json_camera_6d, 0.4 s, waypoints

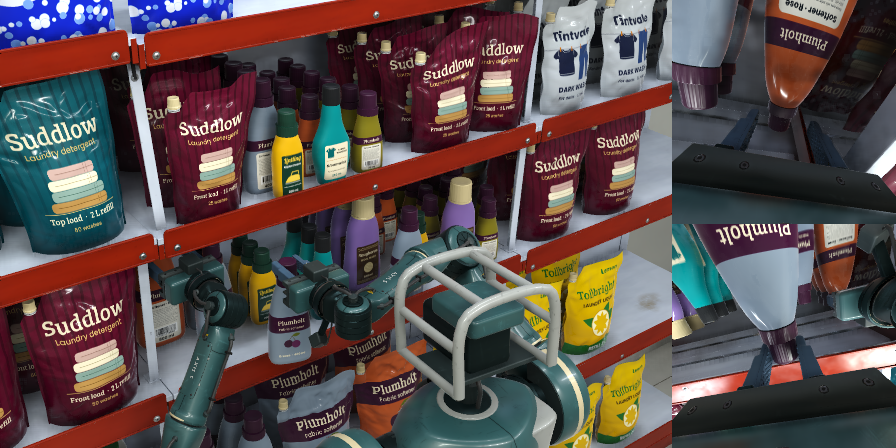R -89 76 1656, -56 -38 73, -83 26 -50, 33. L -322 62 1707, -63 -41 66, -78 30 -56, 68. Base. Camera 2121, 0 -88 -47
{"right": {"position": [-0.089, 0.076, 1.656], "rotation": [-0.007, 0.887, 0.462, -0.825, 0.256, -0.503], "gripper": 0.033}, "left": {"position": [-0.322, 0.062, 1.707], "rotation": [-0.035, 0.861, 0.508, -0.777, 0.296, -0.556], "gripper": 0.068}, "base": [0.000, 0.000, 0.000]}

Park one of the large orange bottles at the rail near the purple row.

{"right": {"position": [-0.089, 0.075, 1.656], "rotation": [-0.009, 0.886, 0.463, -0.825, 0.255, -0.504], "gripper": 0.000}, "left": {"position": [-0.358, 0.040, 1.749], "rotation": [-0.039, 0.862, 0.506, -0.763, 0.301, -0.572], "gripper": 0.069}, "base": [0.000, 0.000, 0.000]}
